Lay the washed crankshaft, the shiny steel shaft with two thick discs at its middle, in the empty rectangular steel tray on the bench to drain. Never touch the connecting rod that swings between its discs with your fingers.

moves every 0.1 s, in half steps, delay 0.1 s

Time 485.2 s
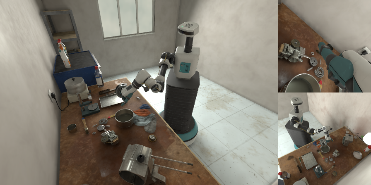C535 R473642428485599507406488467000t566595580i523547558m505546556r488546559l475545579e537645486

R435520576516546502500
R437518576516546500500
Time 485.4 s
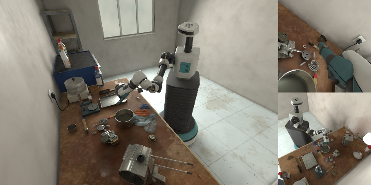C535 R466646435488599510402490481000t566595580i523547558m505546556r488546559l475545579e533647488

R437518578518544500500i500501498
R436520582518544498500
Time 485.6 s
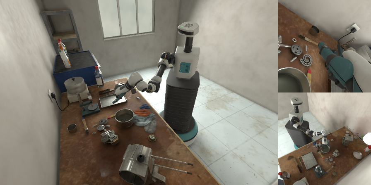C535 R460649441491599512400491495000t566595580i523547558m505546556r488546559l475545579e528648491

R434524586516544498500
R433528590517544496500
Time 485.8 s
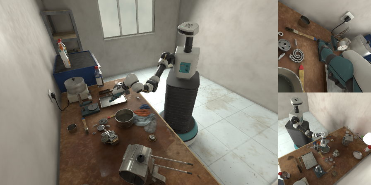C535 R454653449494599514401493509000t566595580i523547558m505546556r488546559l475545579e524649494

R435532596517542496500
R439538597517540496500
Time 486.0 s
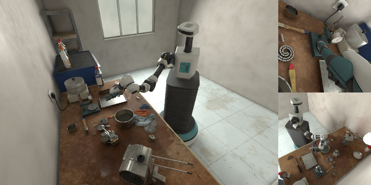C535 R448657457497599515403494523000t566595580i523547558m505546556r488546559l475545579e519650498

R445540595515534496500
R454540585515528496500
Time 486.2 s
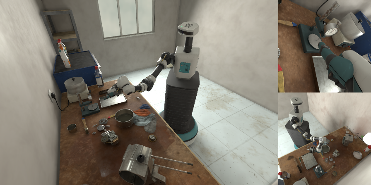C535 R442663466500599516406495535000t566595580i523547558m505546556r488546559l475546579e514651503

R464536574515522496500
R474524557513516496500
